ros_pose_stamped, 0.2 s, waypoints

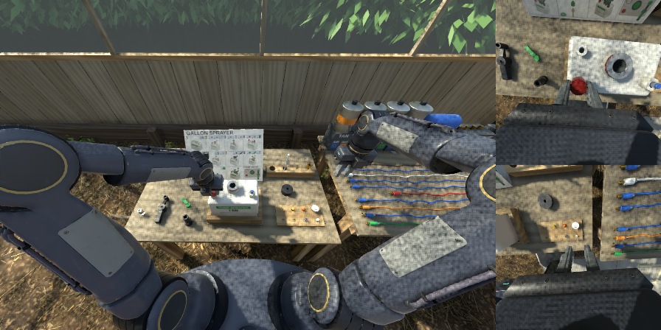R 438 -356 307, 0 1 -100, 0 -100 -1, 22. L 414 145 214, 21 -1 -98, -1 -100 0, 30. Base. Head 0 49. Camera 51 -1 798, 66 0 -75, 0 -100 0
right_pose: {position: {x: 0.4383, y: -0.3560, z: 0.3065}, orientation: {x: -1.000, y: 0.002, z: 0.000, w: 0.003}}
right_gripper: {position: 0.0224}
left_pose: {position: {x: 0.4138, y: 0.1445, z: 0.2141}, orientation: {x: 0.994, y: -0.005, z: 0.105, w: 0.003}}
left_gripper: {position: 0.0297}
base: {forward: 0.0000, left: 0.0000, turn_left: 0.000}
head: {pan: 0.000, tilt: 0.851}

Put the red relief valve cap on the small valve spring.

right_pose: {position: {x: 0.4383, y: -0.3559, z: 0.3065}, orientation: {x: -1.000, y: 0.002, z: 0.000, w: 0.003}}
left_pose: {position: {x: 0.4138, y: 0.1442, z: 0.2108}, orientation: {x: 0.992, y: -0.064, z: 0.104, w: 0.009}}
left_gripper: {position: 0.0000}
base: {forward: 0.0000, left: -0.0001, turn_left: 0.000}
